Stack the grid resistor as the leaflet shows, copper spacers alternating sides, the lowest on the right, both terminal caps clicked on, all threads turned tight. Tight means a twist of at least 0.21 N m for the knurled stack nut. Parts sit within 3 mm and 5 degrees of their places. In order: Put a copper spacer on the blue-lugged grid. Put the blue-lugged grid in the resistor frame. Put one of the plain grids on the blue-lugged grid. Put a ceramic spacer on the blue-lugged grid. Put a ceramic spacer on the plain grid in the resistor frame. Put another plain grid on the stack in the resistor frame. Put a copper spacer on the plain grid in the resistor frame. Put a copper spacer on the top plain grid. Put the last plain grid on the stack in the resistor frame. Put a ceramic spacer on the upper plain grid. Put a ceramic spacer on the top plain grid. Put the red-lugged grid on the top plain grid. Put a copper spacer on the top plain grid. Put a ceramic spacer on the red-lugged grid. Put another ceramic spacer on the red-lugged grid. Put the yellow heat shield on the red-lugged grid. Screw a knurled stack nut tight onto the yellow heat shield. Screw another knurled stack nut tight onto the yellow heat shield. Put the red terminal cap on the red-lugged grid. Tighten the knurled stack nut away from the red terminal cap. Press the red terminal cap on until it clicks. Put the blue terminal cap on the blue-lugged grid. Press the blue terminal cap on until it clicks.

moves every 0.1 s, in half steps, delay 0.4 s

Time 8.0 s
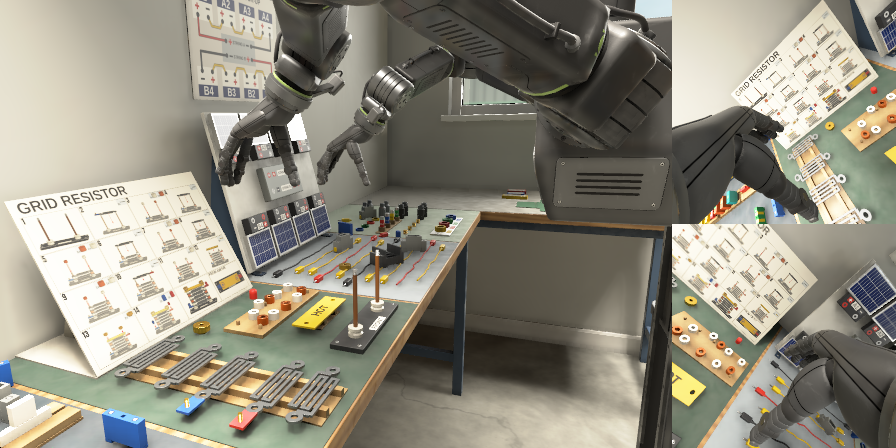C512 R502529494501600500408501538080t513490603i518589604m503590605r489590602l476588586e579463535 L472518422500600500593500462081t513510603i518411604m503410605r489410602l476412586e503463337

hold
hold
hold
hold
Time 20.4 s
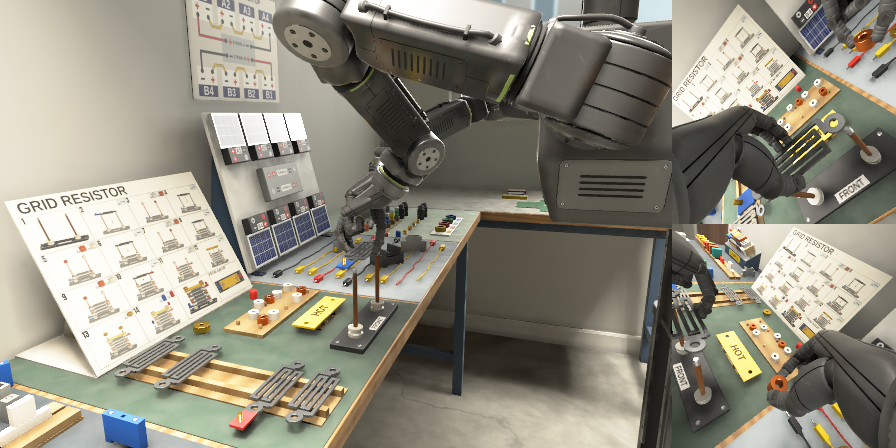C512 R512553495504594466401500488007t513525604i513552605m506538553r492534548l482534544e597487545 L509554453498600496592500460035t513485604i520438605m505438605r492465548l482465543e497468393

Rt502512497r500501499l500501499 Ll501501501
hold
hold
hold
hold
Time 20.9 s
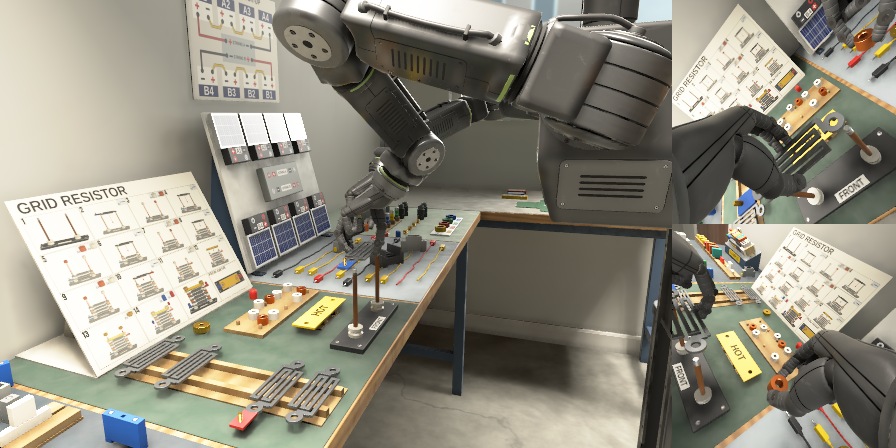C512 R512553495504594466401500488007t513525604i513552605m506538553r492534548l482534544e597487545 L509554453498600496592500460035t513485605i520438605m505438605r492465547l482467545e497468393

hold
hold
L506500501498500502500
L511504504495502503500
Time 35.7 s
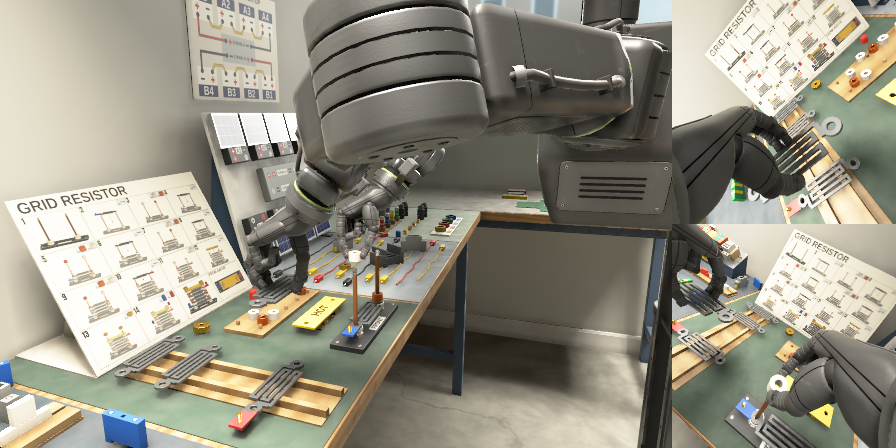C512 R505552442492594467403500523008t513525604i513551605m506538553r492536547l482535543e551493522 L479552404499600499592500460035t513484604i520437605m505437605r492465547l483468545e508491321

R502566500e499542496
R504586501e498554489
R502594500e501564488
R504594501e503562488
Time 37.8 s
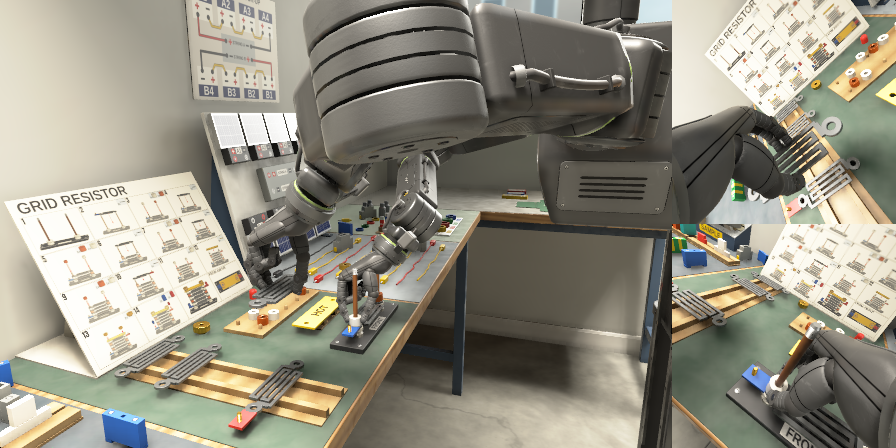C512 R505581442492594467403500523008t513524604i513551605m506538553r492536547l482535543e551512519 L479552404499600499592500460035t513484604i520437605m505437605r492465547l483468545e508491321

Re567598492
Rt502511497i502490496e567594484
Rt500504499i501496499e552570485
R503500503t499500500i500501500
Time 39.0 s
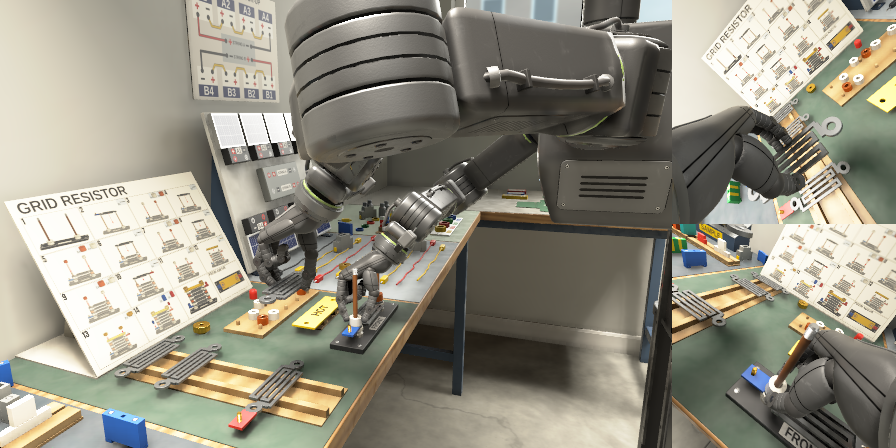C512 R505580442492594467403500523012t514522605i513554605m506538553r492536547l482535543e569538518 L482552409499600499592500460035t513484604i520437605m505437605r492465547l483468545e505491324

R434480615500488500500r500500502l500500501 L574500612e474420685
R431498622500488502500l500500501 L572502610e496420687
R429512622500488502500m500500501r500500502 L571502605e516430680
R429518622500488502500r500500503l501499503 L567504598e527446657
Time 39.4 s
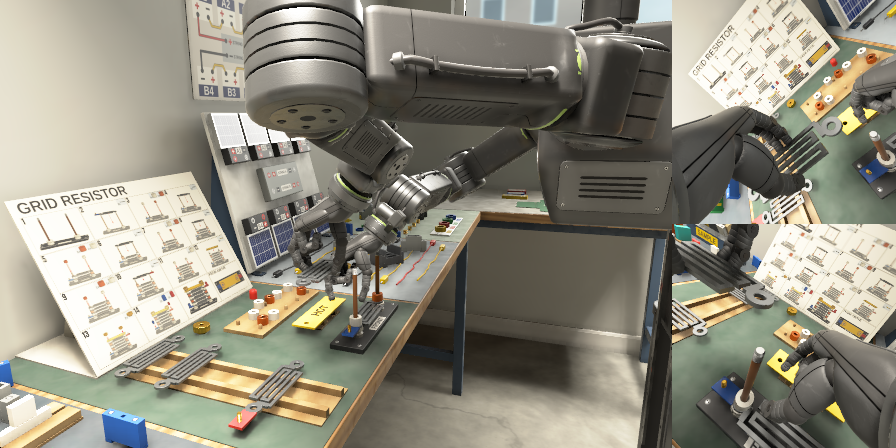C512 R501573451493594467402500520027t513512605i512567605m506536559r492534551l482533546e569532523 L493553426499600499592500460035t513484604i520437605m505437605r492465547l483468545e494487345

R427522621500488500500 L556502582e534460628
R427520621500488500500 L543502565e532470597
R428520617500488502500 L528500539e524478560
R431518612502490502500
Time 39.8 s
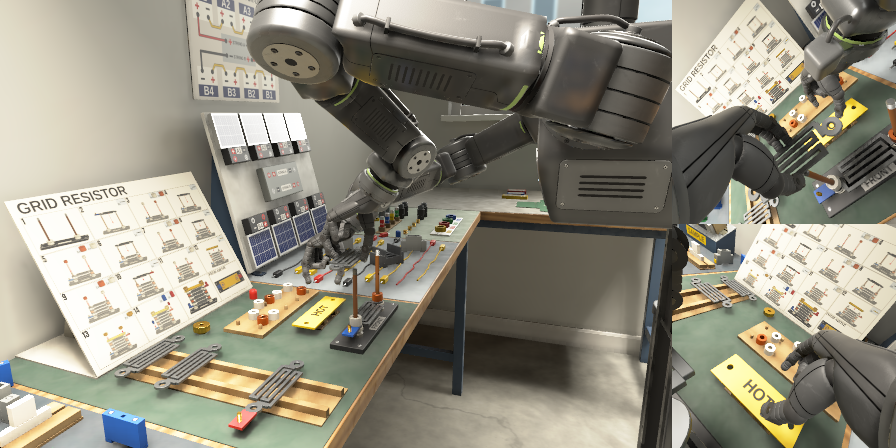C512 R489573471496594466401500513028t513511605i513567606m505537562r492534553l481533547e572523531 L505553444499600499592500460035t513484604i520437605m505437605r492465547l483468545e492474376

R443514594502492502500
R456510572502494502500 L502498498
R475506542
R489504520
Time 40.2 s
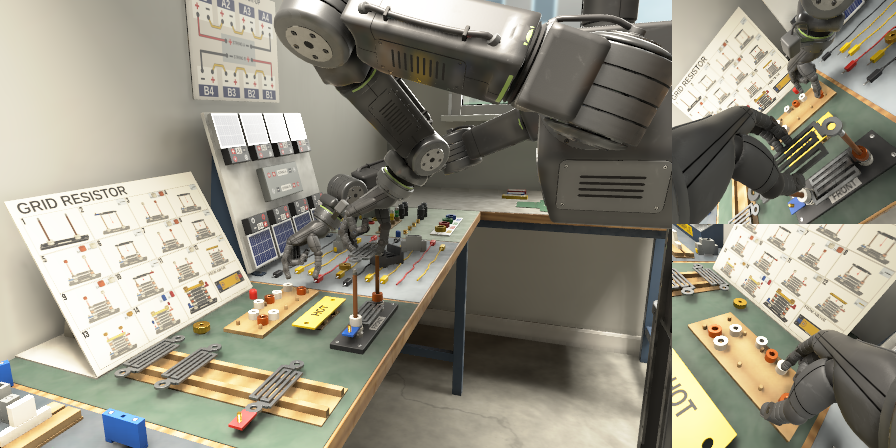C512 R478577491499594465400501505028t513511605i513567606m505537562r492534556l482532550e570518532 L511554455499600498592500460035t513484604i520437605m505437605r492465547l483468545e497468394

hold
hold
hold
hold
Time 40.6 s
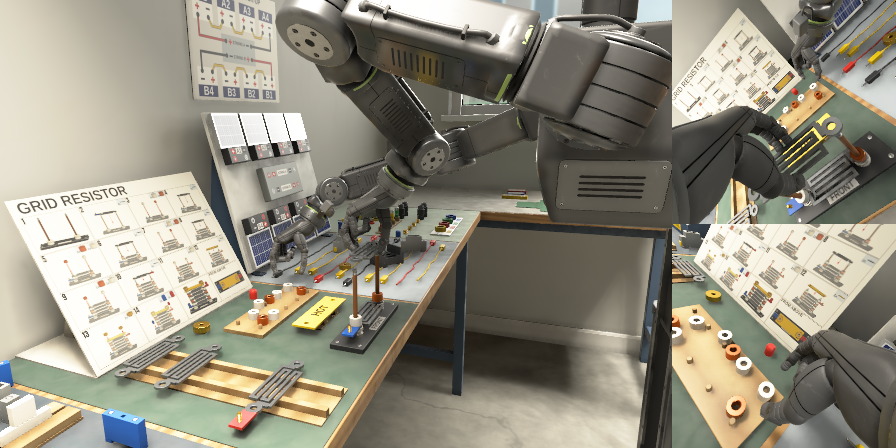C512 R470579503499594465400500502028t513511605i513567606m505537562r492534556l482532550e566518529 L512554455499600499592500460035t513484604i520437605m505437605r492465547l483468545e498467395

hold
R501498496
R501498494 L501500496
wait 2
R501498496
hold
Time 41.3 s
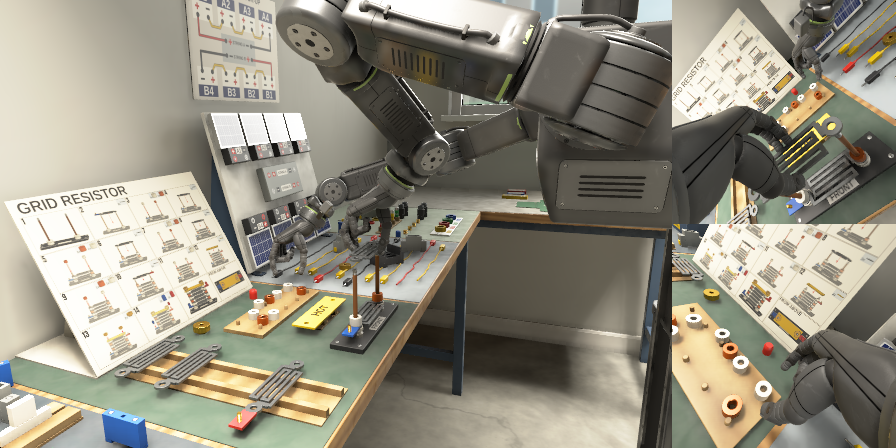C512 R470580503499594466400500502028t513511605i513567606m505537562r492534556l482532550e565519529 L512554455499600499592500460035t513484604i520437605m505437605r492465547l483468545e498467395

hold
L498502498500502500500
L497506497500502498500
L497510497
L498512498
L500516498
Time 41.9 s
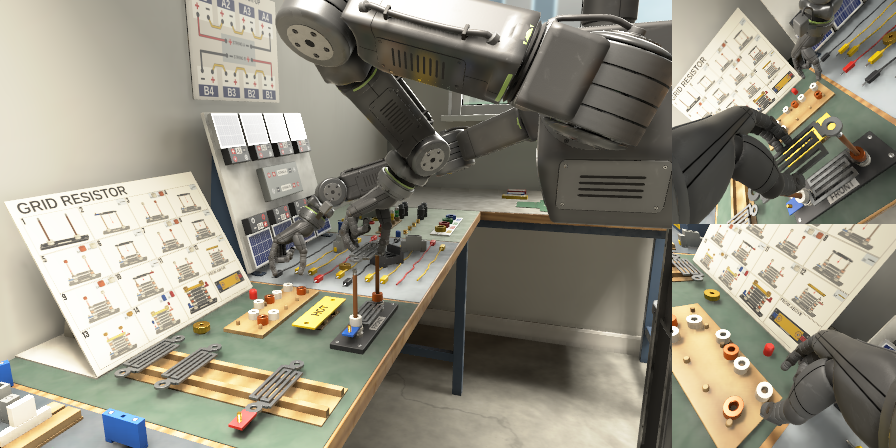C512 R470580503499594466400500502028t513511605i513567606m505537562r492534556l482532550e565519528 L512554455499600499592500460035t513484604i520437605m505437605r492465547l483468545e497467395

L502522498
L502538498
L502556498e496540520
L500582498e496560528
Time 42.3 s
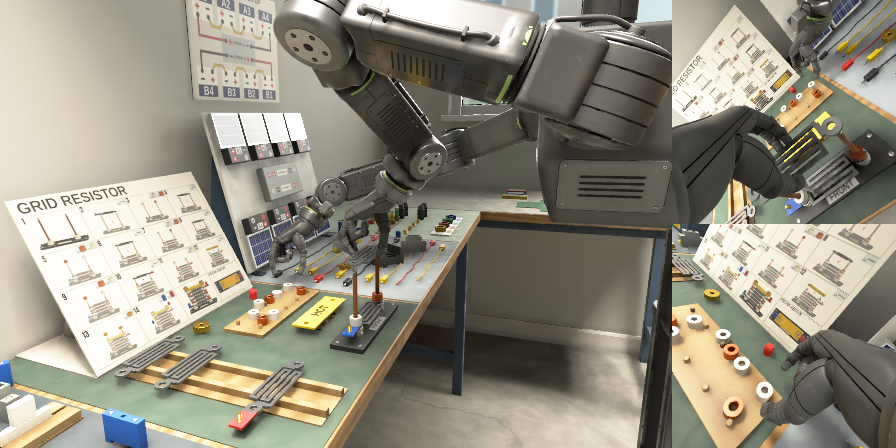C512 R470580503499594466400500502028t513511605i513567606m505537562r492534556l482532550e565519528 L511556455500600499591499459035t513484604i520437605m505437605r492465547l483468545e497469395

L500598498e496572530
L500594498e496572526
L501574496
L503546497
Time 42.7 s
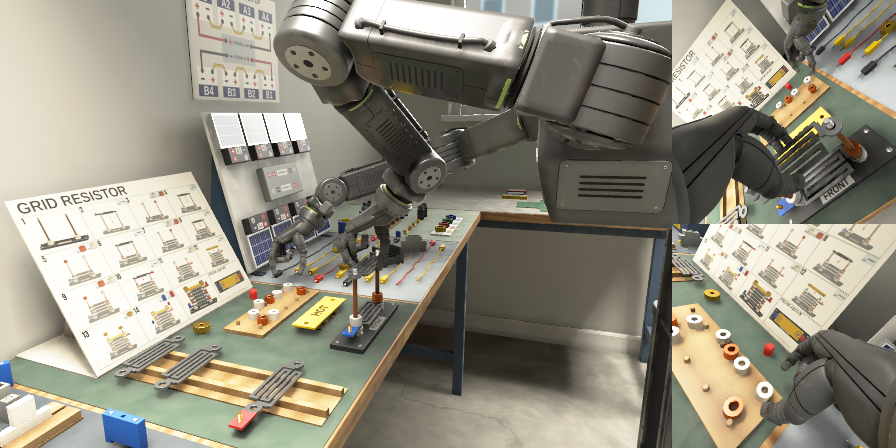C512 R470580503499594466400500502028t513511605i513567606m505537562r492534556l482532550e565519528 L511561455500600499591499459035t513484604i520437605m505437605r492465547l483468545e496473397

hold
hold
hold
hold
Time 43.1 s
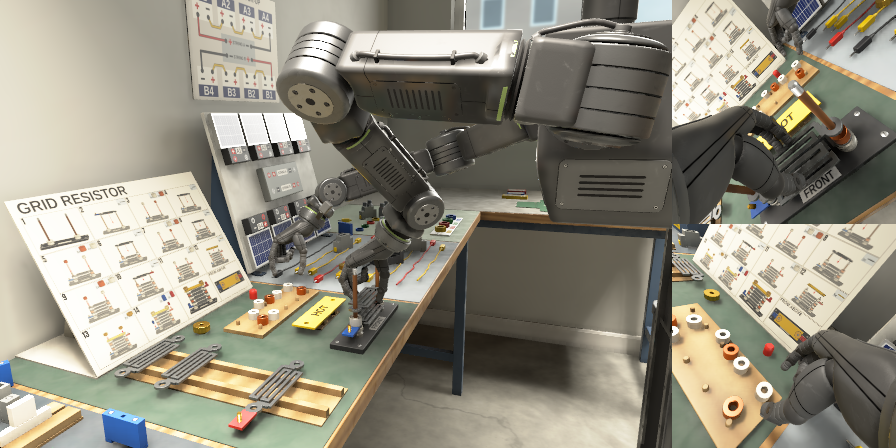C512 R470580503499594466400500502028t513511605i513567606m505537562r492534556l482532550e565519528 L511576455500600499591499459035t513484604i520437605m505437605r492465547l483468545e496484401

R501508494500498500500t500505500i500495500 Lt501487497i499506499m500507498
R503520488 Lt501500500i500501500m500501500
R501528486t500505500i500495500 Lt500501500i500499500m500499500
R501532484t500504500i500494500 L500496498t500501500i500498500m500498500
R501528486502500498500t500504500i500494500 L501484496t500501500i500497500m500498500
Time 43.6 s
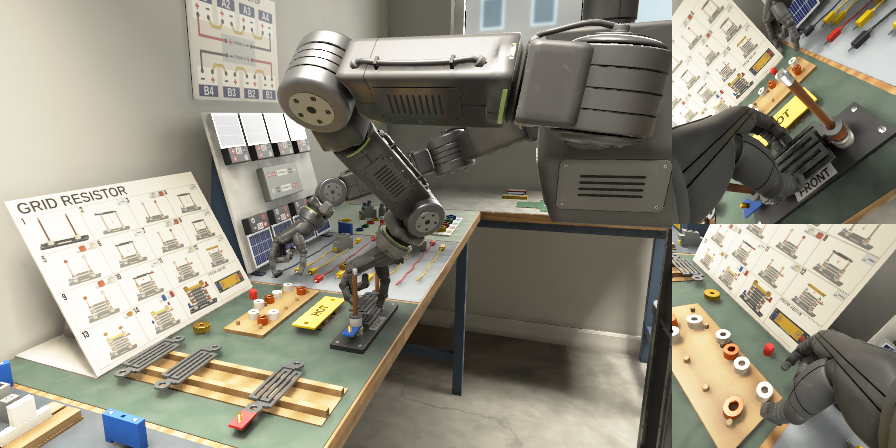C512 R470580503499594466400500502028t513511605i513567606m505537562r492534556l482532550e565519528 L511579455500600499591500459035t513484604i520437605m505437605r492465547l483468545e496486402

R503520488t500504500i500494500 L500470492t500502500i500497500m500497500
R501510494t500504500i500494500 L493456474t500507500i500493500m500493500r500501503l500500501
R503504497500500500500t500504500i500494500 L486446450i500495500l500500503e489450446
Rt500505500i500494500 L478440424t500504500r500501506l500500502e486438421
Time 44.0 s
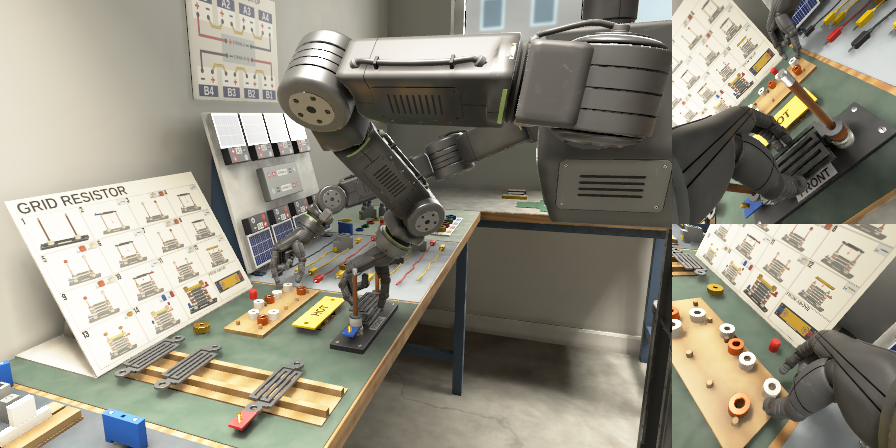C512 R470584501500594465400500501019t513517605i513560606m505537562r492534556l482532550e564521527 L511579455500600499591500459039t513487605i520435605m505435605r492465547l483468545e496486402

Rt500505500i501493500 L470438401e488432397
Rt500505500i500498500 L461438385500498500500l500500502e491432373
R502494492t500503499i501493498 L447440366r499500502
R499494484t500507498i501489496m500500498r500500498l500501499 L501494488507502497500t500499500 B500500500
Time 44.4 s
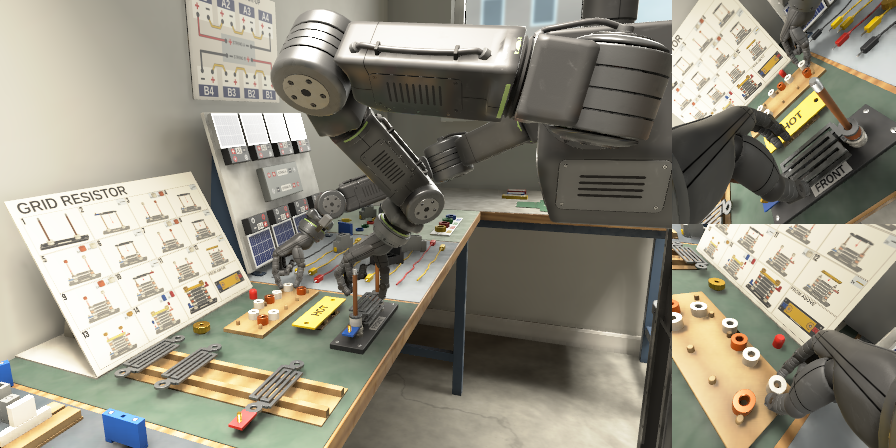C512 R470586500500594466400500501011t513521605i513553606m505537562r492534556l482532550e564522526 L510572451500600499591500459051t513493605i520429605m506429605r492466550l482468547e495481397

Rt501511496i503484494m500500497l500500498 Lr499500501
Rr500500497l501500498 Ll500499501
Rm500500497l501500498
Rt504510497i502486495r500500498l501500498 L498500489
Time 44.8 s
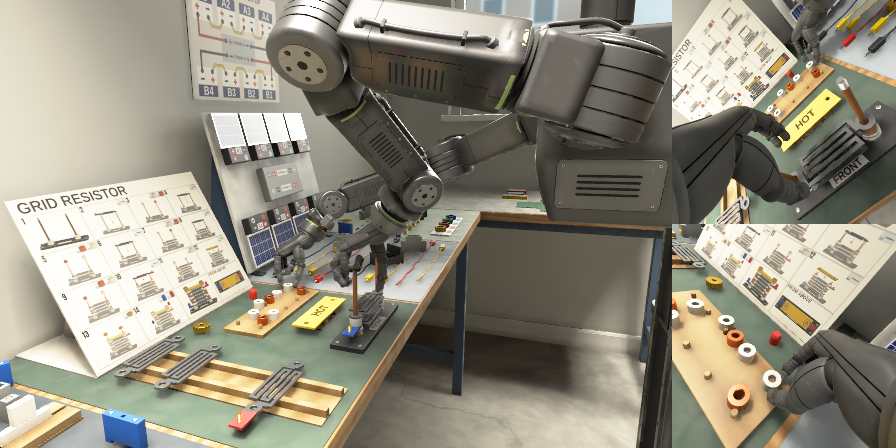C512 R470587502500594466400500501005t513526604i513551606m505537562r492534555l482532550e564522526 L508567448499600497591499458052t513493605i520429605m506428605r492466555l483468549e494475391

R501496494t505509497m500500497r500500498l500500498
Rr500500498l500500498
hold
Rm500500498r500500498l500501498 Lr500500499
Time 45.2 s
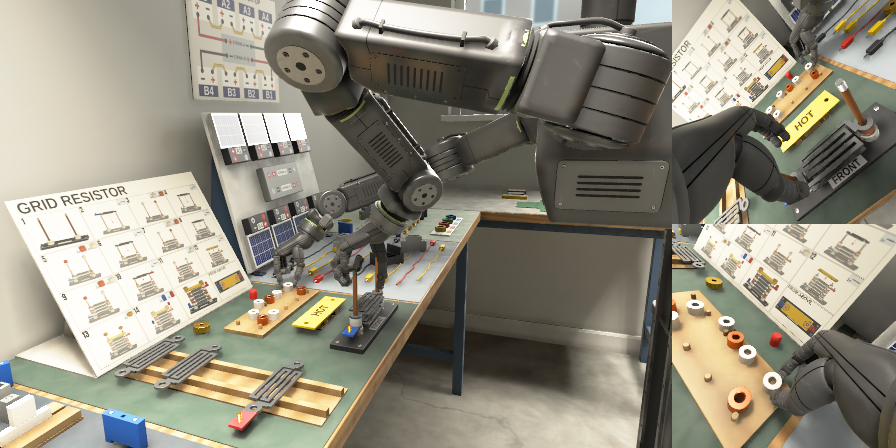C512 R470586502500594466400500501003t510527603i514550606m505537559r492534552l483533547e564522526 L509567448500600498590499457052t513493605i520429605m506428605r491466556l483467550e494475391

hold
R501496494
Ri502487495m500500498r499501499l500501499
hold
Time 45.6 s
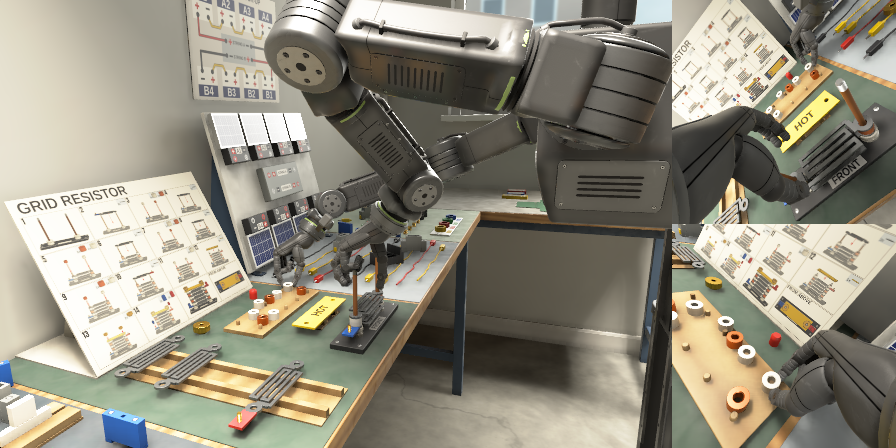C512 R470586502500594466400500501003t512527603i514550606m505537556r492534550l483533545e564522526 L509567448500600499590499457052t513493605i520429605m506428605r491466556l483467550e494475391

Rt503509497i502487495m500501498r500501499
Rt503508498i502489496r500501499 Lt500501500
R503498488t501504499i501495498m500501500
R503498484t500499500i500501500m500499501r500499501 Lr500499499
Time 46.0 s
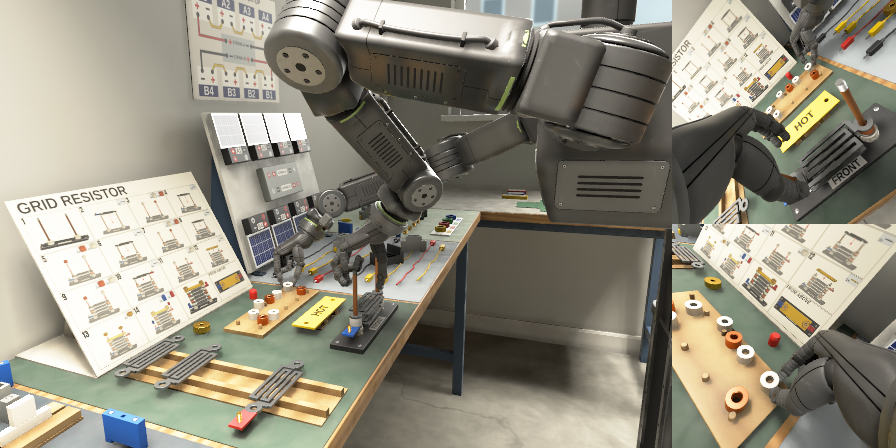C512 R470586502500594466400500501001t513529603i514548605m505537555r492534549l482534543e564522526 L509567448500600499590499457052t513493605i520429605m506428605r492466556l483467550e494475391

Rt500499500i500501500m500499501r500499501
Rt501498500i500501500
R503500488t501497500i500501499 L499496496
Rt501495500i500502499 L501492506
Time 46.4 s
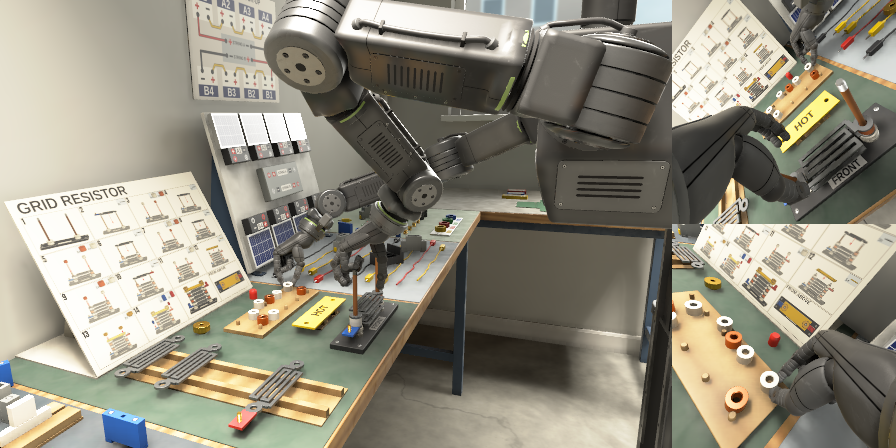C512 R470586502500594466400500501002t512529603i514549605m505538553r492535548l482535543e564522526 L509567448500600499590499457052t513493605i520429605m506428605r492466556l483467550e494475391

R502490492t502487501i500512500m500499503r500500502l500499503 L494488517
R503478497t502481501i500518500m500499506r500501504 L484486527
R501464504t501486501i500515500r500500504l500499505 L458488534r500501500e496510491
R503458507t500495501i500505500m500500505r500500503 L430492532e489518473
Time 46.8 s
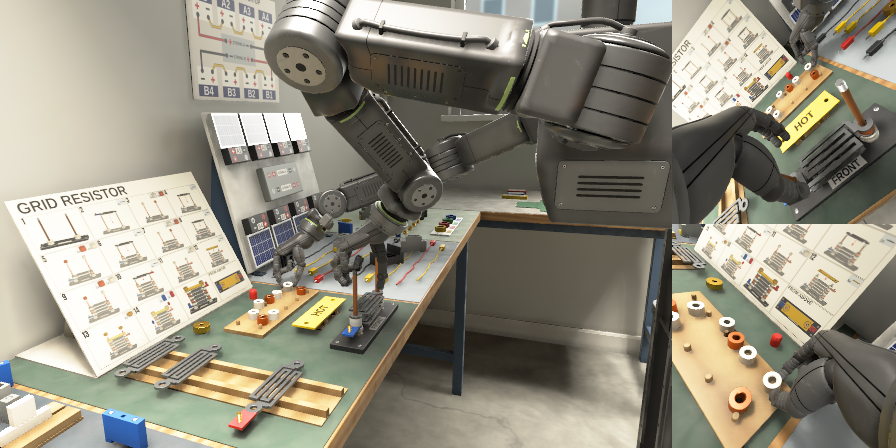C512 R470586502500594466400500501005t511526603i513552605m505537554r492534548l482535543e564522526 L509567448500600499590499457052t513493605i520429605m506428605r492466555l483467550e494475391

R501464504t500502500l500499503 L404502510
R502478500m500501502r500500502l500500501 L394510479502498500500e479532426
Rl500500501 L391518448e477552397
L391524427e481558381
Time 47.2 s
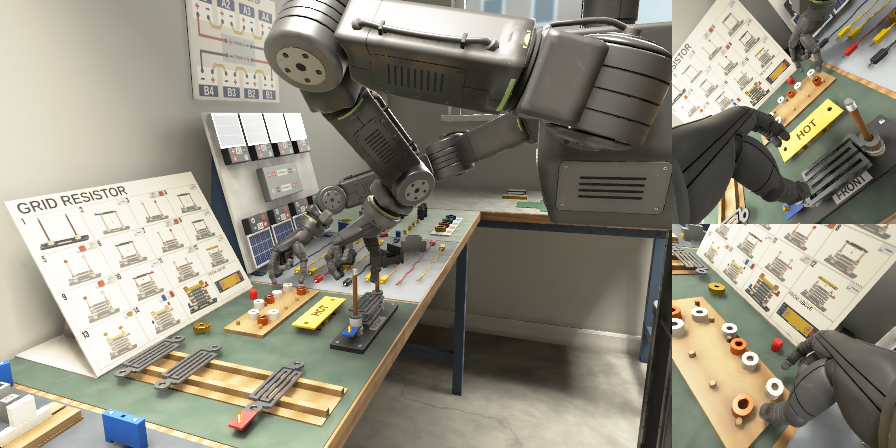C512 R470583501500594466400500501031t513509604i513569605m505536559r492534552l482533547e564521527 L505565452500600499590499457052t513493605i520429605m506428605r492466555l483467550e494475392

Rr500500501 L391528417502498502500e489560379
L394530414502496502500e499550393
L394530414e505548401
L396530414e510542408
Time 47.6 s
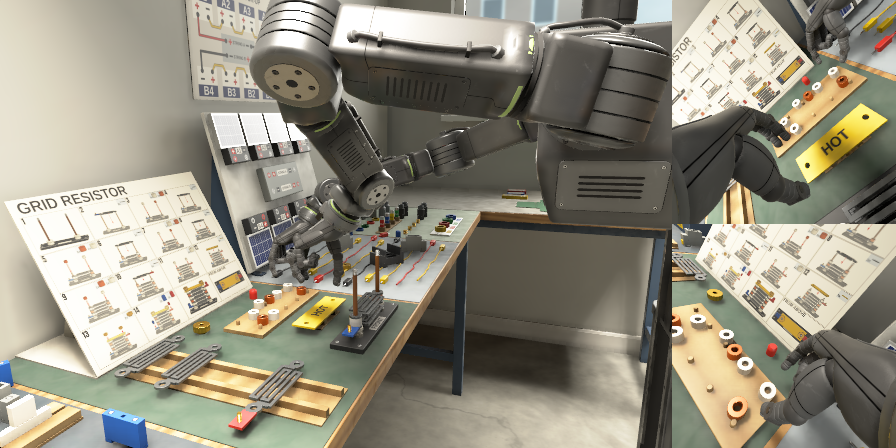C512 R470580502500594466400500501028t513511604i513568605m505537562r492534555l482533549e565519528 L488567450501600500591499458052t513493605i520429605m506428605r492466555l483467550e491479381

L394528414e513534423
L394528414502498500500
Re496502499 L397528416502496500500e513530450
L402526422
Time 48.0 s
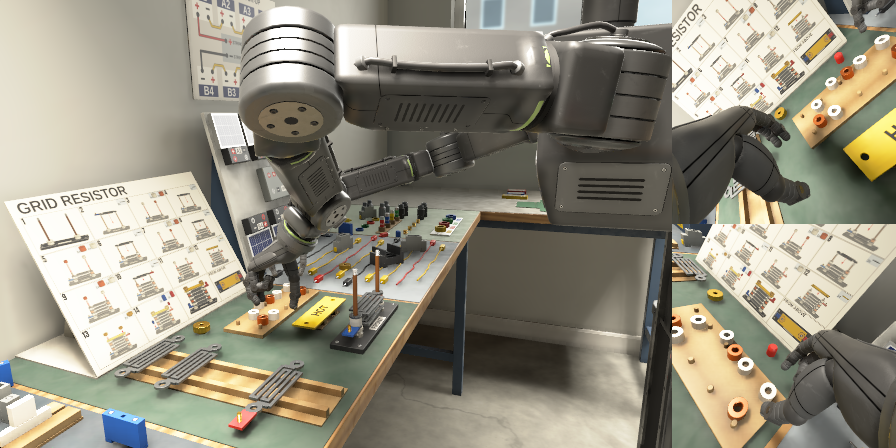C512 R470580502500594466400500501028t513511604i513568605m505537562r492534555l482533550e565519528 L472571438500600500591500459052t513493605i520429605m506428605r492466555l483467550e490488363

L416522433
L434514447
L461508465
L480504481
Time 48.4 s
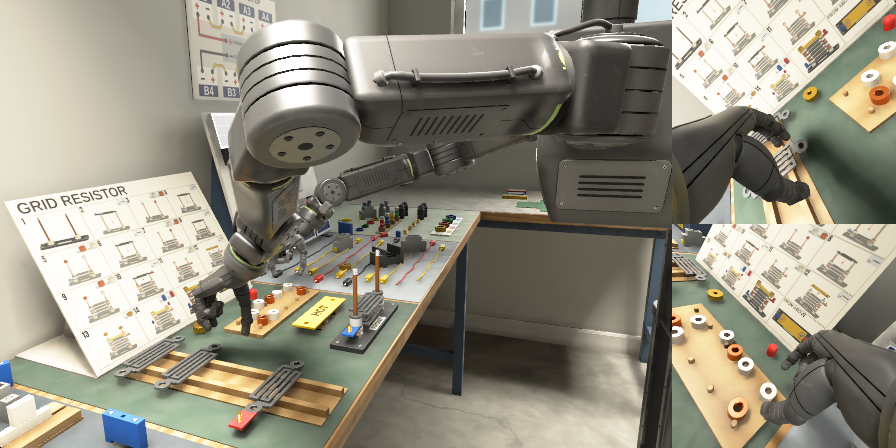C512 R470580502500594466400500501028t513511604i513568605m505537562r492534555l482533550e565519528 L452577423501600501592500460052t513493605i520429605m506428605r492466555l483467550e492493351

hold
hold
hold
hold
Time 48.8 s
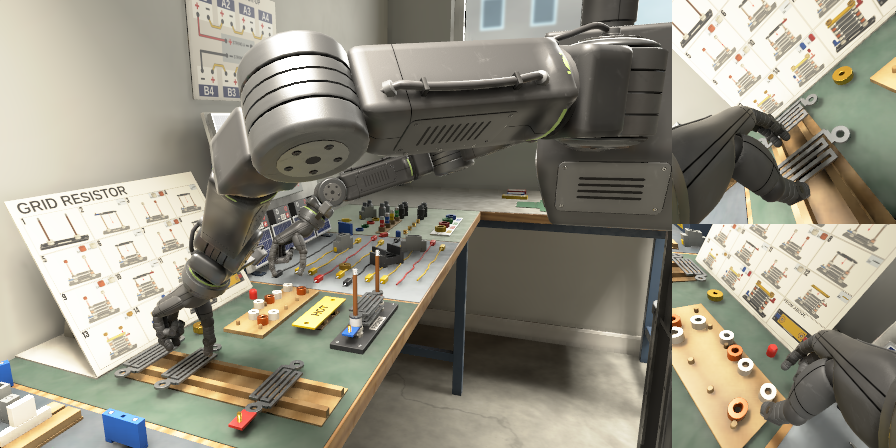C512 R470579501500594466400500501028t513511604i513568605m505537562r492534555l482533550e565519528 L442579415501600501592500461052t513493605i520429605m506428605r492466555l483467550e493496347

L504498501
R502500498t500504500i500496500 L503500503
R502510498500500502500t500505500i500495500 L505508507500500502500
R501522496i500495500 L506518511498500502500
R501530494t500504500i500495500 L506528511
R500532492i500495500 L505530507
R502526492t500503500i500495500 L502526502
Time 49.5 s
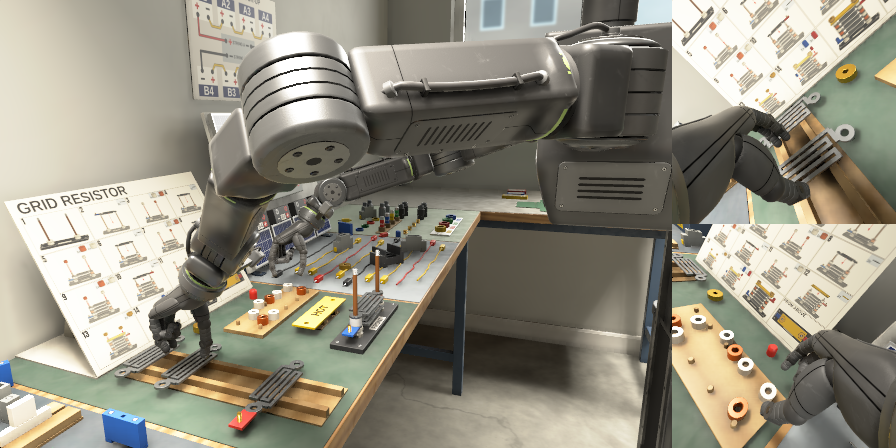C512 R470580502500594466400500501027t513512604i513567605m505537562r492534555l482533550e565519528 L441580414500600501592500461052t513493605i520429605m506428605r492466555l483467550e493496347

R502518492t499503500i499495500 L502520500
R503508495t499503500i499495500
Rt500503500i500495500 L502504500
Rt500504500i501494500
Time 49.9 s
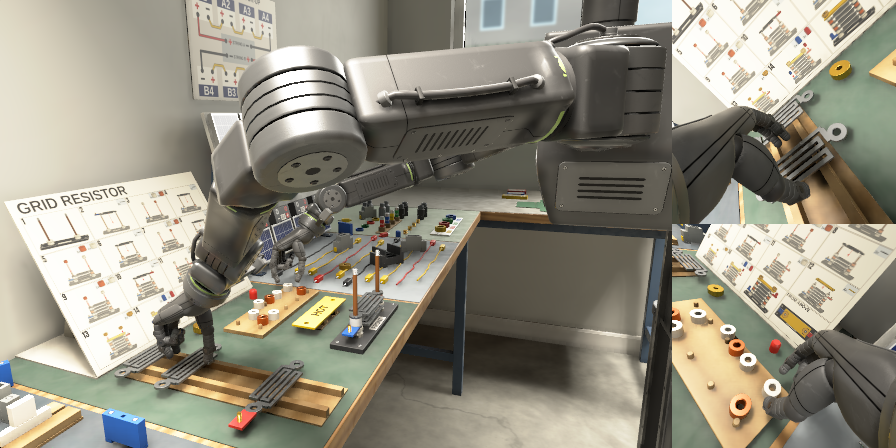C512 R470584501499594466400500501019t513517604i513560605m505537562r492534555l482533550e565521527 L441584416500600500592500461052t513493605i520429605m506428605r492466555l483467550e492499350

Rt500504500i501494500
Rt500504500i500499499
R502494498i500495498
R504482499t501508498i502490497m500500498r500500498l501500499
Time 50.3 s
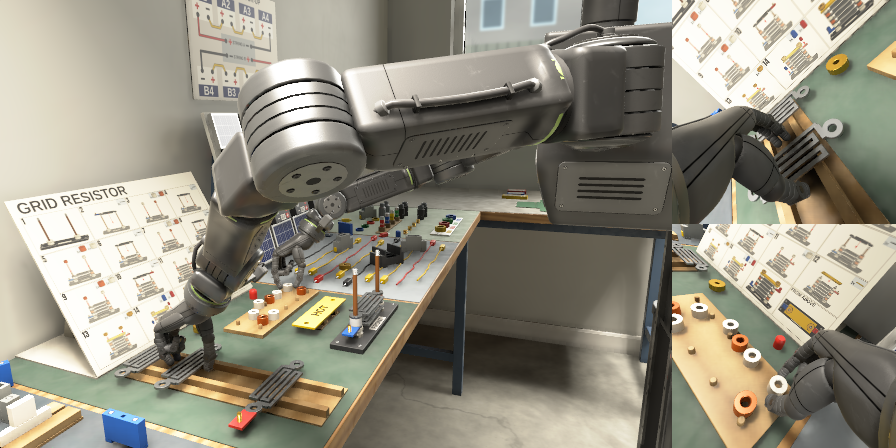C512 R470586500499594466400500501012t513520604i513554606m505537562r492534555l482533550e564523526 L441586416500600500592500461052t513493605i520429605m506428605r492466555l483467550e492500350

R511466494t501513496i502485495m500500497l501500498
R530450482500504500500i502486495r500500497
R551440470500506500500i502486496m500500497l500500498
R573432454498510500500i502487496r500500498l500500498
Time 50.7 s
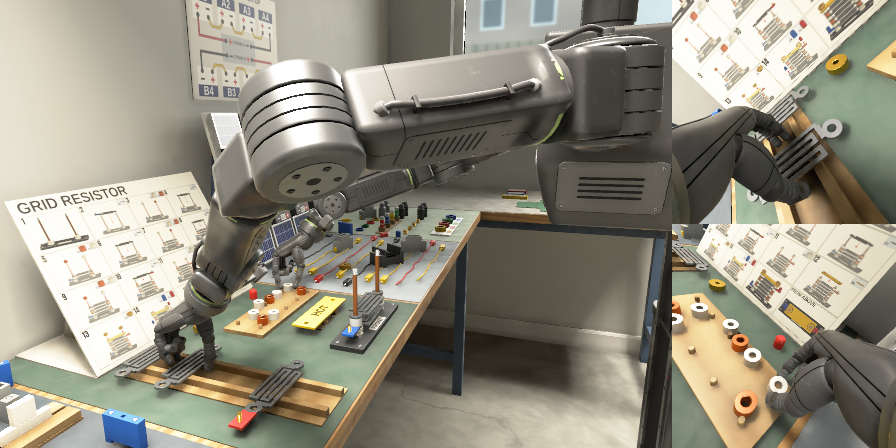C512 R470586500499594466400500501010t513522605i513553606m505537562r492534555l482533550e564523526 L441586416500600500592500461052t513493605i520429605m506428605r492466555l483467550e492500351

R585426447498510500500t501513496i502486495m500500497r500500498
R592422442498512500500r500500498l501501498
R595420441500512500500m500500498r500500498
R595420441500512500500i502487495m500500498r500500498l500500498
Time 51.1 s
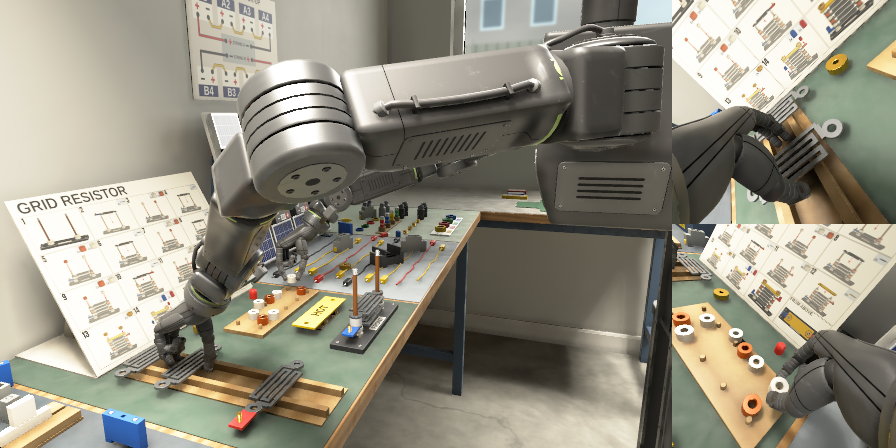C512 R473580498499594466400500503008t513523604i513551605m505537559r492534552l482533547e568519530 L441586416500600500592500461052t513493605i520429605m506428605r492466555l483467550e492500350

R595420439498512500500e546474524
R595424439498512500500m500500498r499501498l500500499
R597432437498512498500
R599450438500512498500
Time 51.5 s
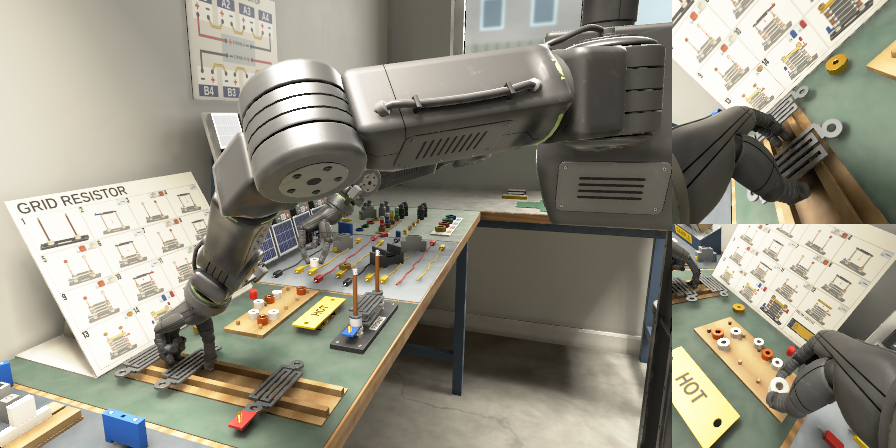C512 R487568489496594466400499509008t513523604i513550605m506537556r492534550l483534545e578514537 L441586416500600500592500461052t513493605i520429605m506428605r492466555l483467550e492500351

R595470441500510498500
R578488449500508500500
R559498464498506500500
R535502479t502514497m500501499r500501499l500501499
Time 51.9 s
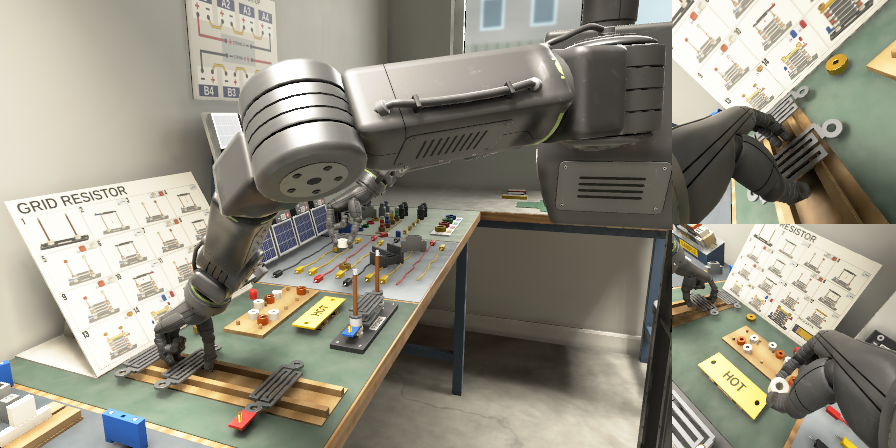C512 R502556479493594466401499517008t513523604i513550605m506537554r491535548l482534544e585511541 L441586416500600500592500461052t513493605i520429605m506428605r492466555l483467550e492500351

Rt502511498i502490497
Rt501507499i501495499
Rm500499501r500500501l500500501
Rt501506498m500499502
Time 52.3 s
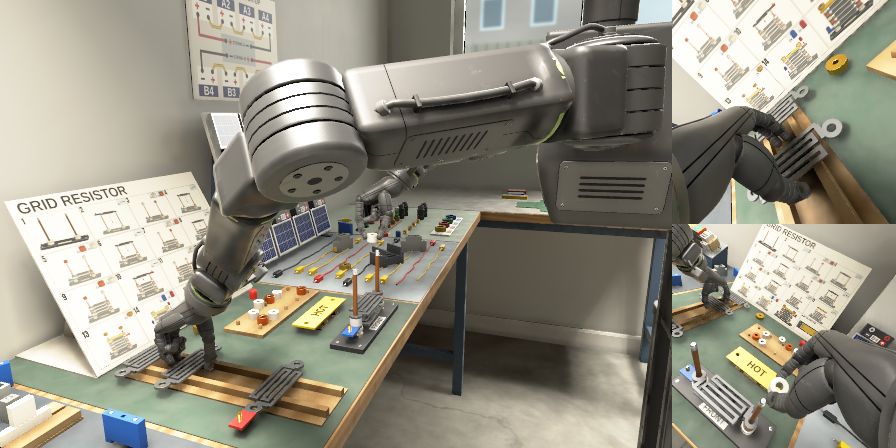C512 R515552471491594467402499522008t513523604i513550605m506537554r491535548l482534544e588512541 L441586416500600500592500461052t513493605i520429605m506428605r492466555l483467550e492500351

Ri501493498
Rr500500501l500500501
hold
R502500500
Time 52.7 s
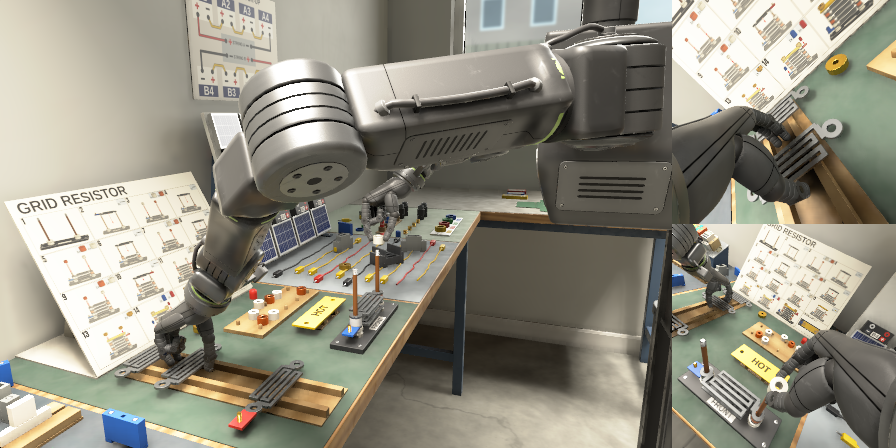C512 R517552470492594466403500523009t513523605i513551606m506538553r491536547l482535543e589513541 L441586416500600500592500461052t513493605i520429605m506428605r492466555l483467550e492500351

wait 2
R498504498 Lt500496500i499504500m500504500
R497510495 L502500498t500495500i499505500m500505500
R497514495 Li500505500m500505500
R499514496 Lt500496500i500505500m500505500
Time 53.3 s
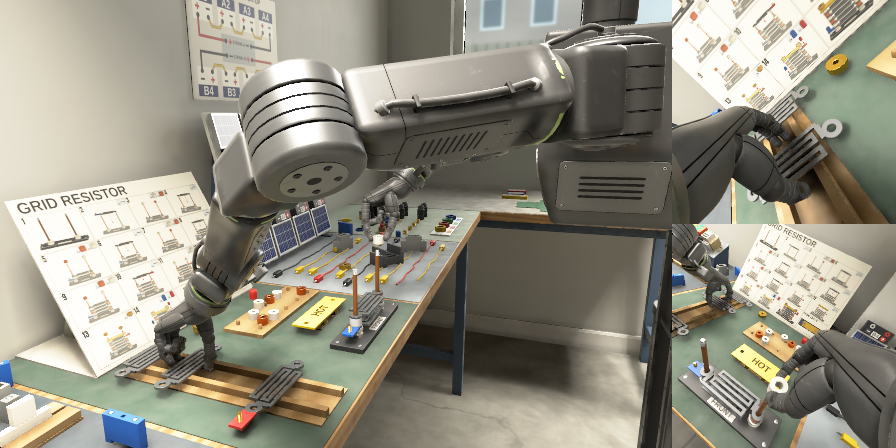C512 R517552470492594466403500523009t513523604i513551606m506537555r492535549l481535544e589513541 L441586416500600500592500461052t513493605i520429605m506428605r492466555l483467550e492500351

R500516498 Lt500496500i500505500m500505500
R502522498e497506495 Lt500496500i500505500m500505500
R502538498e499510496 Lt499500500i500501500m500505500
R502554498 Lt500496499i500502499m500502499
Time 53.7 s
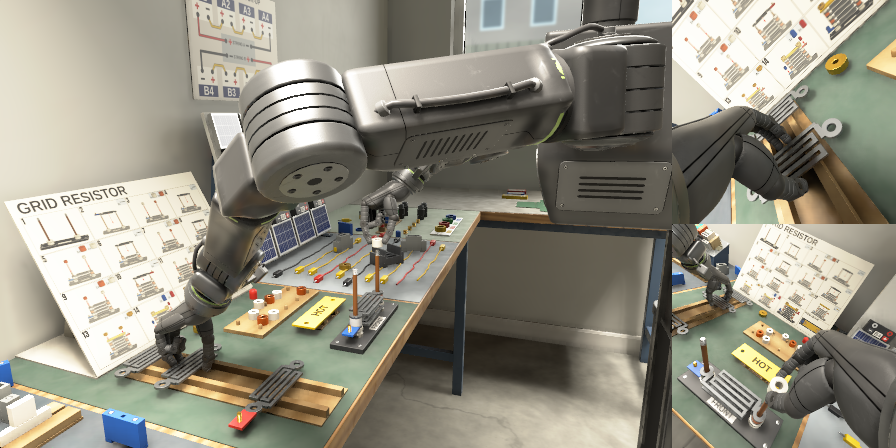C512 R516554469492594466403500523009t513523604i513551606m506537555r492535549l481535544e588514541 L441587416500600500592500461043t513489605i520434605m505433605r492466555l483467550e492500351

R502578498 Lt501485498i499506499m500505498r500500498l500500498
R502594500 L502496500t502476495i499510498m499509497
R502590500 L504482499t502475494i499511498m499511497r500500497l500500498
R502572500t500508499i501492498 L513466497i499513497m499513496l500500498
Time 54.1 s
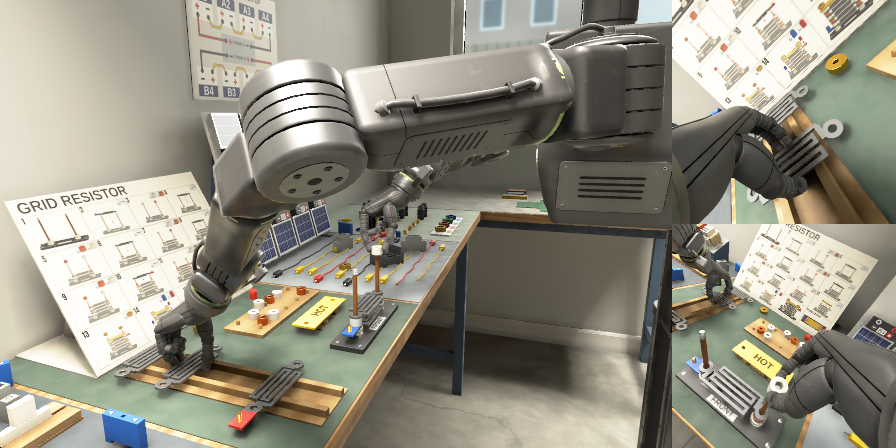C512 R516559469492594466403500523009t513523604i513551606m506537555r492535549l481535544e588515540 L441587416500600500592500461038t513488605i520437605m506438606r492466555l483467550e492500351

R502544498t500507499i501493498 L535446489i499514497r500500498e506464471
Ri500494498m500500501 L561432483t501476494r500500498l501500498
L586422474i499513497r500500498
Ri501493498 L600414471498500500500
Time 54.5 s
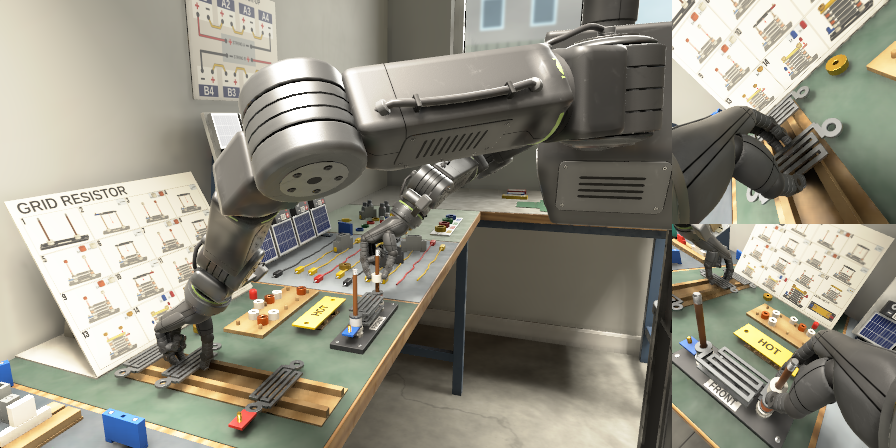C512 R516573469492594466403500522009t513523604i513551606m506537555r492535549l481535544e589521538 L441585416500600500592500461035t513485604i520438605m505438605r492466553l482467548e492500350

Rt500509498i501492498 L610412466m500512496r500500498l500500498
Rt501510498i502490497m500500499r500500499l501500499 L612410467e543462425
Rt501511497i502489496m500500498 L609414468498500500500e544468430
Rt501512497i502488496r500501498 L605418469e541468441
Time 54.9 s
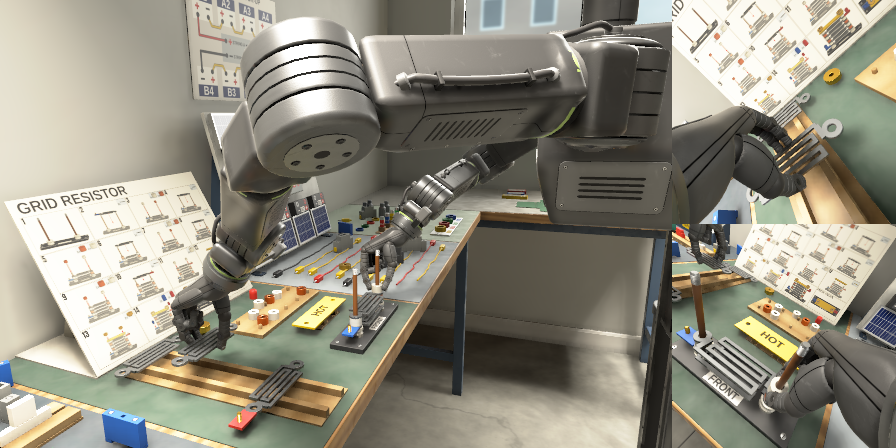C512 R516577469492594466403500522009t513523604i513551606m506537555r492535549l481535544e590524537 L449577413499600500592501461035t513485605i520438605m505438605r492467551l483467546e494494343

Rt501513496i502487495 L587432474e537476453
Rm500501499 L566448479t502475493r500499499l500499499e528484465
Rt501509498i501491497l500501499 L541470488
Rt500507498i500493498
